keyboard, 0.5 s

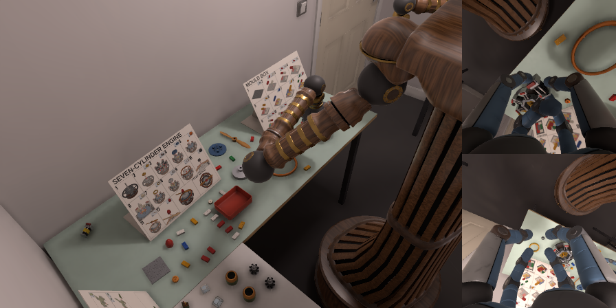R 651 849 1390, 0 100 0, -90 0 -44, 43, tips 0 -32 179, 32 0 179, 0 31 179, -32 0 179. L 300 1013 1148, 15 98 15, -71 21 -68, 0, tips 0 27 179, 34 1 185, 0 26 113, -34 -1 185. Base. Camera 1965, -6 70 72, 100 9 0

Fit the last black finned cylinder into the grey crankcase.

R> x1 L> d19 f96 w16 q1
